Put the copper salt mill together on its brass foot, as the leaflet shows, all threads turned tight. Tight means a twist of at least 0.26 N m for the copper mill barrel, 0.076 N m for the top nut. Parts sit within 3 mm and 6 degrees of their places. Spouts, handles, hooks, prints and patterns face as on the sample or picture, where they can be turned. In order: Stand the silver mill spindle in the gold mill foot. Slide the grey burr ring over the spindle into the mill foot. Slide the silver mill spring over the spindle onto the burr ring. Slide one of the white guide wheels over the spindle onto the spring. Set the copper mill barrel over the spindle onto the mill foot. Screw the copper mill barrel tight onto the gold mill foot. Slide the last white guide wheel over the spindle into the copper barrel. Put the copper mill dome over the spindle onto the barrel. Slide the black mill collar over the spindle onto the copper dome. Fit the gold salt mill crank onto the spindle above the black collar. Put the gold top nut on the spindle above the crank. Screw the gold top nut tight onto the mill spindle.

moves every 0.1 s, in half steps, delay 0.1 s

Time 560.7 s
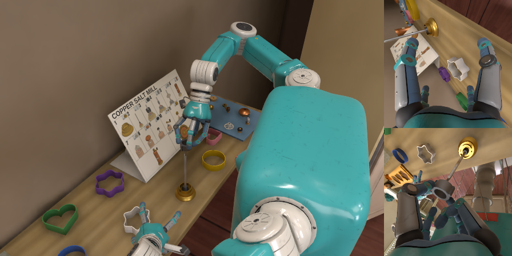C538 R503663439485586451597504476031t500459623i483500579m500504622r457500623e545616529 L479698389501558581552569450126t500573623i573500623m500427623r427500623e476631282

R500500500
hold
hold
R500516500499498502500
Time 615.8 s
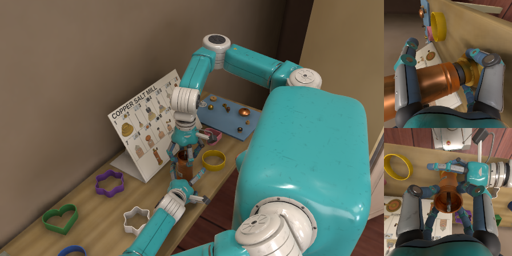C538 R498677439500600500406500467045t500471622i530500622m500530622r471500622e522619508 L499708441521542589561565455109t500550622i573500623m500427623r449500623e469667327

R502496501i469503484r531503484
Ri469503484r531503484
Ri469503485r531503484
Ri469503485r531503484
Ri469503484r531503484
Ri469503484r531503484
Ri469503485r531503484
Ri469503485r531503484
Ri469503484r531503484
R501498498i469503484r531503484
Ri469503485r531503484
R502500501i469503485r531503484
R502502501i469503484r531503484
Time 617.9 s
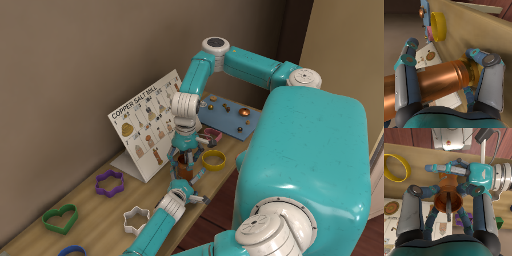C538 R498682439500600500406500467045t500471622i530500622m500530622r471500622e522621508 L499708441521542589561565455109t500550622i573500623m500427623r449500623e469667327

Ri469503484r531503484
Ri469503485r531503484
Ri469503485m501469485r531503484
Ri469503484m501469485r531503484
R502498501i469503484m501469485r531503484
R502500501500504500500i469503485m501469485r531503484
R500500500500506500500i469503485m501469485r531503484
R500500500500506500500i469503484m501469485r531503484
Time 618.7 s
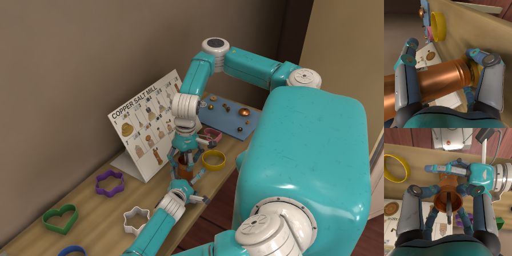C538 R498683439500600500405500469045t500471622i530500622m500530622r471500622e522622508 L499708441521542589561565455109t500550622i573500623m500427623r449500623e469667327

R500500500500524500500i469503484m501469485r531503484
R502498501502554501500t500520491i469503484m501469485r531503484
R502498501502582501500i469503484m501469485r531503484
R501498498500604500500i469503484m501469485r531503484e498494499
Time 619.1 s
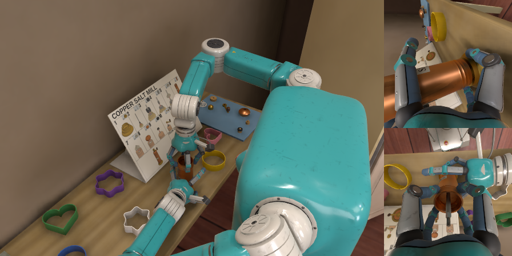C538 R498683439500600500400500497045t500471622i530500622m500530622r471500622e521622507 L499708441521542589561565455109t500550622i573500623m500427623r449500623e469667327

R501498498500616500500i469503484m501469485r531503484
R500498500500620500500t500521491i469503484m501469484r531503483
R501498498500620500500i469503484m501469484r531503483
R501498498499620502500i469503484m501469484r531503483
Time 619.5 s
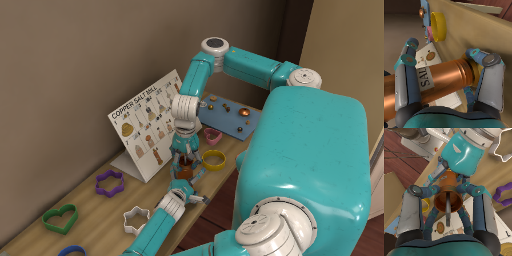C538 R498683439500600500432500573045t500471622i530500622m500530622r471500622e521621507 L499708441521542589561565455109t500550622i573500623m500427623r449500623e469667327

R500496500499620502500i469503484m501469484r531503483
R500496500500620500500i469503484m501469485r531503484
R498496499500620500500i469503484m501469485r531503484
R498496499502620501500t500520491i469503484m501469485r531503484e496496495
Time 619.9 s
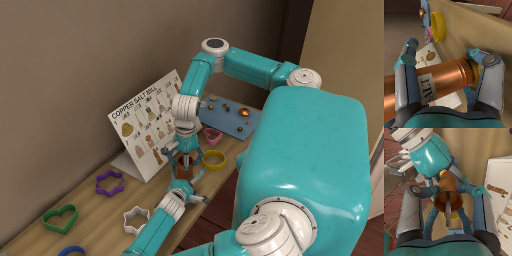C538 R498683439500600500514500599045t500471622i530500622m500530622r471500622e521622507 L499708441521542588561565455109t500550622i573500623m500427623r449500623e469667327

R498496499502620501500i469504484m501469485r531503484
R498496499500620500500i469504484r531504484
R499496502499622502500i469504484m501469484r531504484
R499496502499622502500i469504484m501469484r531504484e501492498
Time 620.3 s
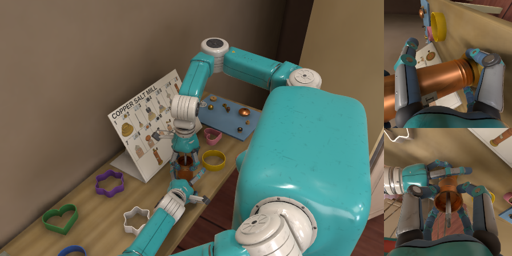C538 R498683439500600500586500551045t500471622i530500622m500530622r471500622e521622507 L499708441521542588561565455109t500550622i573500623m500427623r449500623e468667327

R497496500500620500500i469504484m501469484r531504484
R497496500500620500500i469504484m501468484r531504484
R499496502502620501500i468504484m501468484r531504484
R499496502500620500500i468504484m501468484r531504484
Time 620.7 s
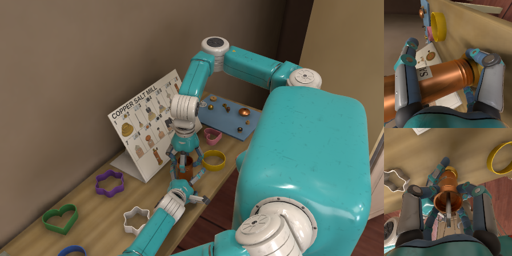C538 R498683439500600500593500464045t500471622i530500622m500530622r471500622e521621507 L499708441521542588561565455109t500550622i573500623m500427623r449500623e468667327

R499496502500620500500i468504484m501468484r531504484
R500496503500622500500i468504484m501468484r531504484
R500496503502612501500i469504484m501468484r531504484
R499496502500596500500i469504484m501468484r531504484
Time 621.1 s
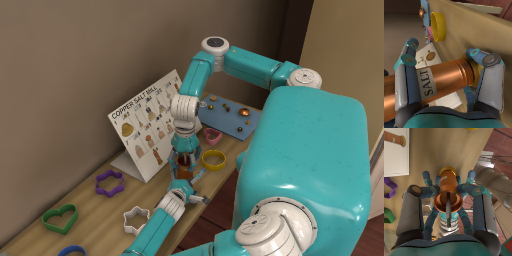C538 R498683439500600500531500405045t500471622i530500622m500530622r471500622e521621507 L499708441521542588561565455109t500550622i573500623m500427623r449500623e468667327

R499496502500566500500i469504484m501468484r531504484
R500494503500532500500i468504484m501468484r531504484
Ri468504484m501468484r531504484
Ri468504484m501468484r531504484
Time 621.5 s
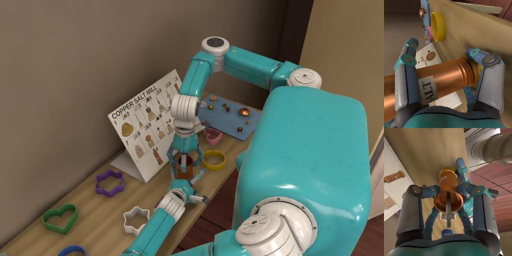C538 R498683439500600500491500400045t500471622i530500622m500530622r471500622e521621507 L499708441521542589561565455109t500550622i573500623m500427623r449500623e469667327

Ri468504484m501468484r531504484
R500496500500498500500t500511497i483502494m500483494r517502494
R500496500500496500500t500499500i499500500m500499500r501500500
R499496502500494500500t500499500i501500500m500501500r499500500
R499498502500492500500t500498500i502500500m500502500r498500500
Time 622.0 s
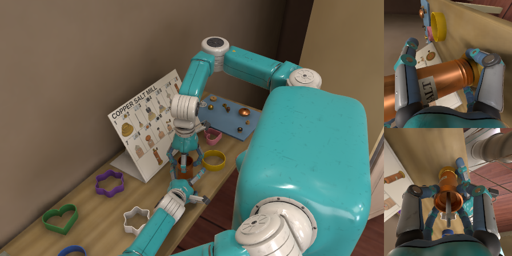C538 R498683439500600500493500400048t500470622i531500623m500531623r470500623e521621507 L499708441521542589561565455109t500550622i573500623m500427623r449500623e469667327

R500498500500476500500t500497500i503500500m500503500r497500500
R500498500500448500500t500494500i505500500m500505500r494500500
R500498500500418500500i505500500m500505500r494500500e500498500
R500498500500396500500
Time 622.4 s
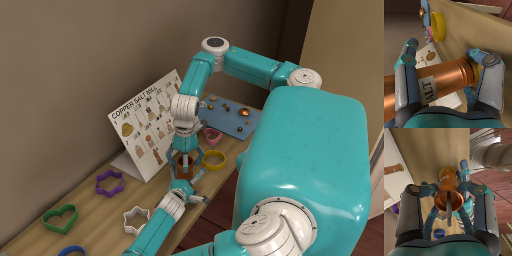C538 R498683439500600500513500401055t500466622i535500623m500535623r467500623e521621507 L499708441521542589561565455109t500550622i573500623m500427623r449500623e469667327

R501498498500384500500
R501498498500380500500t500499500
R501498498500380500500
R501498498500380500500t500499500
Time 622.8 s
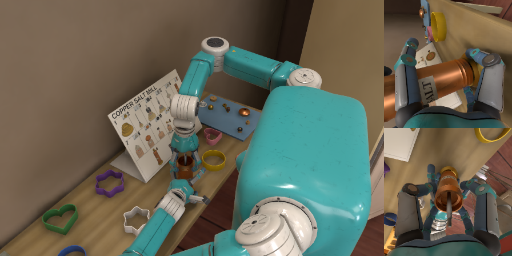C538 R498683439500600500588500452062t500463622i538500623m500538623r462500623e521621507 L499708441521542589561565455109t500550622i573500623m500427623r449500623e469667327

R501498498500380500500t500499501e500496497
R501498498500380500500
R502498501500380500500
R503498500500380500500
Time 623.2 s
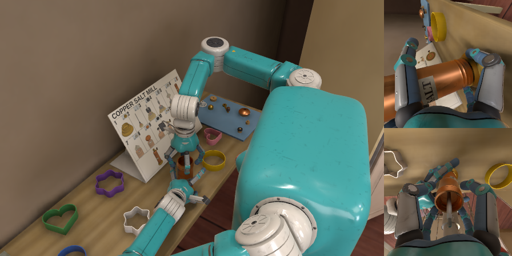C538 R498683439500600500592500538063t500461623i538500623m500538623r462500623e521621507 L499708441521542589561565455109t500550622i573500623m500427623r449500623e469667327

R503498500500380500500
R503498500500378500500
R502498501500380500500
R502498501500380500500e500496500
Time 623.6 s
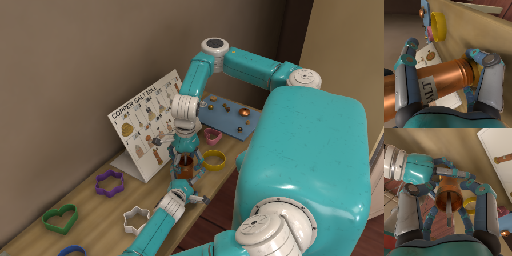C538 R498683439500600500528500596063t500461623i538500623m500538623r462500623e521622507 L499708441521542589561565455109t500550622i573500623m500427623r449500623e469667327

R502498501500380500500
R502498501500380500500
R502500501501380498500
R500498503500380500500
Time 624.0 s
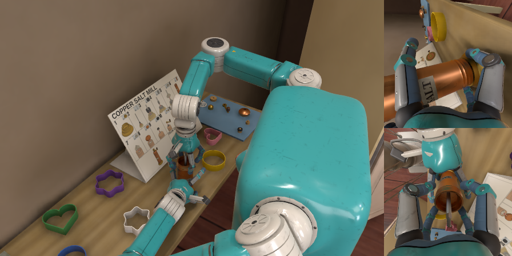C538 R499683439500600500452500588063t500461623i538500623m500538623r462500623e521621507 L499708441521542589561565455109t500550622i573500623m500427623r449500623e469667327

R500498503500380500500
R500498503500380500500
R500498500500380500500
R500498500500380500500e498494499
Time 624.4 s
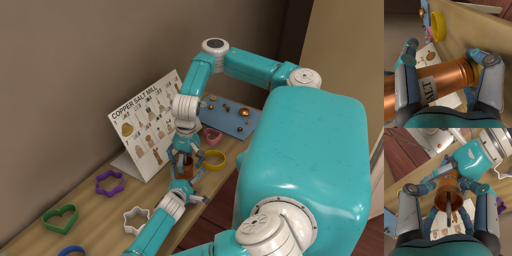C538 R499683439500600500402500517063t500461623i538500623m500538623r462500623e521622508 L499708441521542589561565455109t500550622i573500623m500427623r449500623e469667327

R500498500500380500500
R499498502500380500500
R499498502500388500500
R499498502500404500500
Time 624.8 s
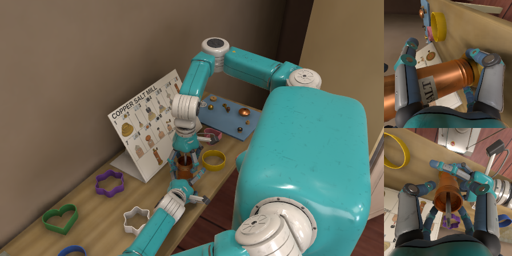C538 R498683439500600500425500434063t500461623i538500623m500538623r462500623e522622508 L499708441521542589561565455109t500550622i573500623m500427623r449500623e469667327

R500498500500436500500
R500498500502472501500
hold
hold
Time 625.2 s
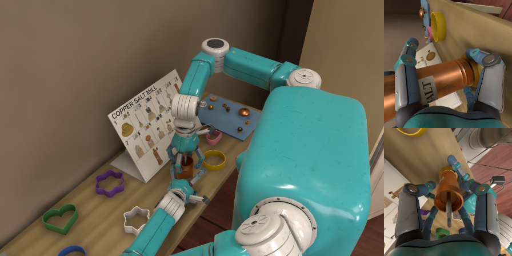C538 R498683439500600500465500406063t500461623i538500623m500538623r462500623e521622508 L499708441521542589561565455109t500550622i573500623m500427623r449500623e469667327

R503500500500502500500t500504500i496500501m500497501r503500501
R503500500500506500500t500505500m500496501r504500501
R500502500500508500500t500505500i495500500m500495500r505500500
R500502500500510500500t500505500i494500500m500495500r505500500
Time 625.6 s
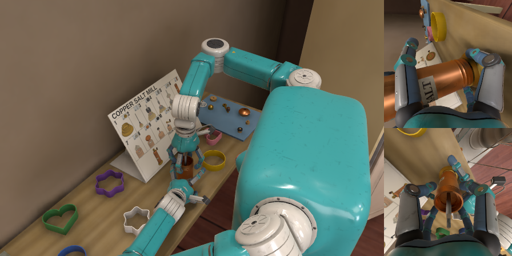C538 R498683439499600500463500407058t500464623i536500624m500536623r464500623e521622508 L499708441521542589561565455109t500550622i573500623m500427623r449500623e469667327

R502500501498530499500t500505500i494500500m500494500r505500500
R502498501498556499500t500510497i486500496m500486496r514500496
R502498501500586500500t500519492i473500488m500473488r527500488
R501498498502608501500t500519491i471500486m500470486r529500486
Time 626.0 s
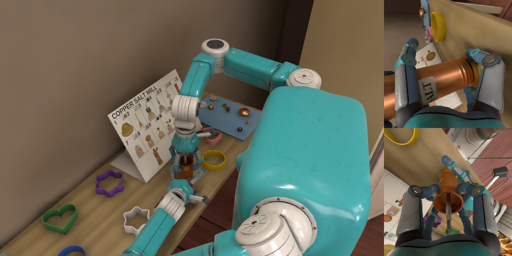C538 R498684439500600500436500423047t500471623i531500623m500531623r470500623e521623508 L499708441521542589561565455109t500550622i573500623m500427623r449500623e469667327

R501496498500618500500t500516493i475500489m500475489r524500489
R501496498500620500500t500514494i477500490m500476490r523500490
R501496498500620500500m500477491r522500491
R501496498499620502500
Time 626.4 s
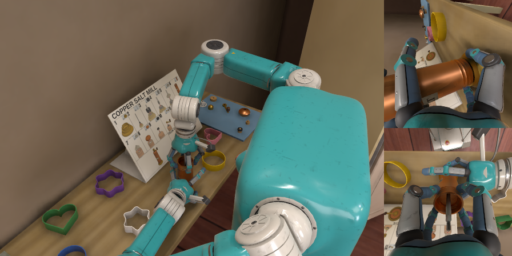C538 R499684439500600501400500499046t500471622i530500623m500531623r471500622e521623507 L499708441521542589561565455109t500550622i573500623m500427623r449500623e469667327

R501496498499620502500m500476490
R501496498500620500500t500515494r523500490
R501496498500622500500
R501494498500622500500
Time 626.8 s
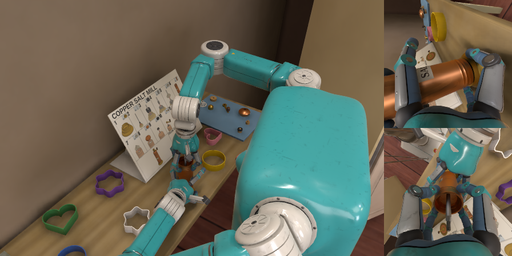C538 R498684439500600500428500570046t500471622i530500623m500531623r471500622e521624507 L499708441521542589561565455109t500550622i573500623m500427623r449500623e468667327

R500494500500620500500
R498494499499620502500
R500494500500620503500
R500494500500620500500
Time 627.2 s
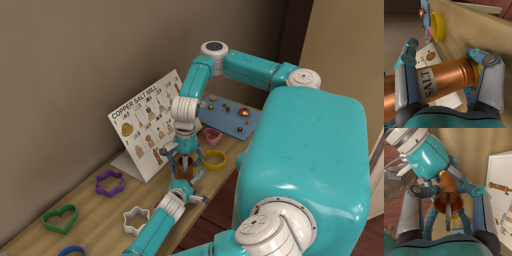C538 R498684439500600500521500598046t500471622i530500623m500531623r471500622e521625507 L499708441521542588561565455109t500550622i573500623m500427623r449500623e468667327

R498494499500620500500
R498494499500622500500
R500494500502622501500
R500494500502616501500e500492503
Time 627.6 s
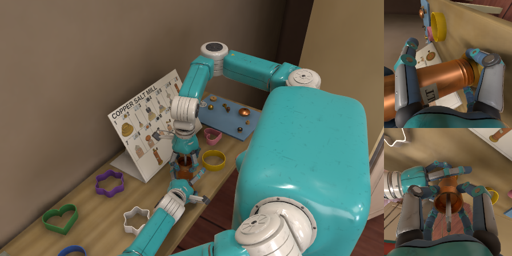C538 R498684439501600500590499544046t500471622i530500623m500531623r471500622e521625507 L499708441521542588561565455109t500550622i573500623m500427623r449500623e468667327

R500494500499596502500
R500494500499576502500
R500494500500562500500
R500494500500554500500
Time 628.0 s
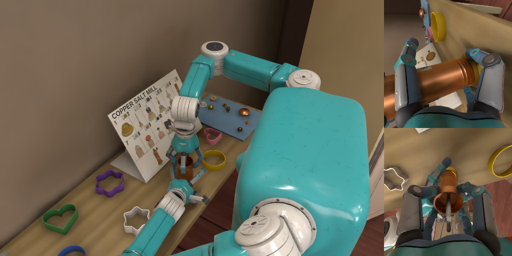C538 R498684439500600500598500479046t500471622i530500623m500531623r471500622e521625507 L499708441521542588561565455109t500550622i573500623m500427623r449500623e468667327

R500494500500540500500
R500494500500524500500
R500494500500512500500
hold
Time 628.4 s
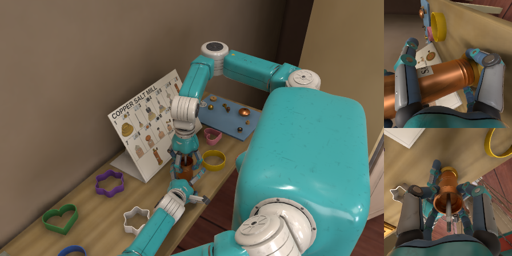C538 R498684439500600500589500455046t500471622i530500623m500531623r471500622e521625508 L499708441521542588561565455109t500550622i573500623m500427623r449500624e468667327

hold
R500494500502540501500
R500494500502574501500
R500494500500560500500
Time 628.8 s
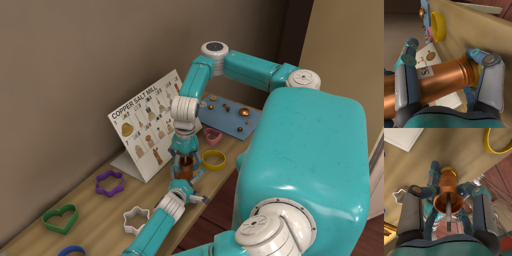C538 R498684439500600500583500444046t500471622i530500623m500531623r471500622e521625508 L499708441521542588561565455109t500550622i573500623m500427623r449500624e468667327

R500494500500532500500
hold
hold
R500494500500500500500
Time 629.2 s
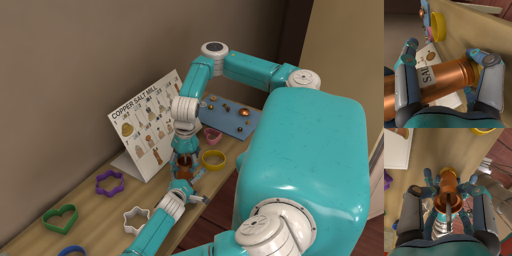C538 R498684439500600500563500422046t500471622i530500623m500531623r471500622e521625507 L499708441521542588561565455109t500550622i573500623m500427623r449500624e468667327

hold
R500494500500508500500
R500494500500540500500
R500494500500570500500
R500494500500560500500
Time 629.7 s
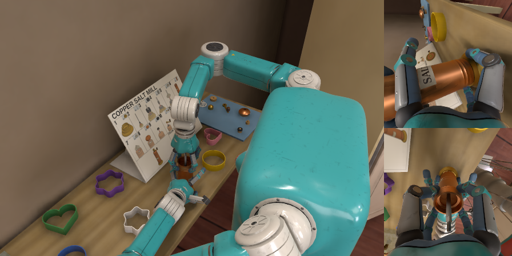C538 R498684439500600500552500415046t500471622i530500623m500531623r471500622e521625508 L499708441521542588561565455109t500550622i573500623m500427623r449500624e468667327

R500494500500532500500
R500492500500514500500
hold
hold
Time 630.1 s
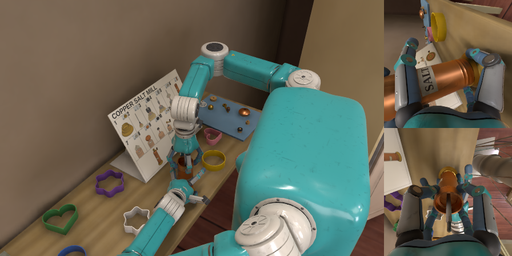C538 R498684439500600500525500403046t500471622i530500623m500531623r471500622e521625508 L499708441521542588561565455109t500550622i573500623m500427623r449500624e468667327

R500494500502498501500t500511496i482501493m500481493r518501493
R500494500502496501500t500504499i494500498m500493498r506500498
R500494500500494500500t500499500i501500500m500501500r499500500
R500494500500490500500t500498500i502500500m500502500r498500500
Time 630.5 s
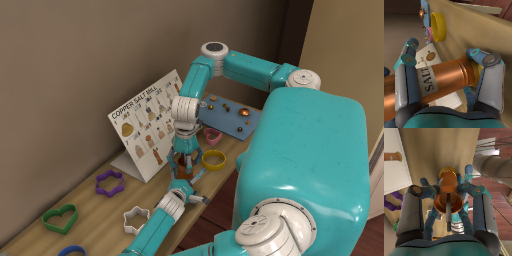C538 R498684439500600500527500404047t500471622i531500623m500531623r470500623e521625507 L499708441521542588561565455109t500550622i573500623m500427623r449500624e468667327

R500494500500478500500t500497500i502500500m500503500r497500500
R500496500500458500500t500496500i503500500m500504500r496500500
R500498500500424500500t500494500i505500500m500505500r494500500
R501500498500396500500i505500500
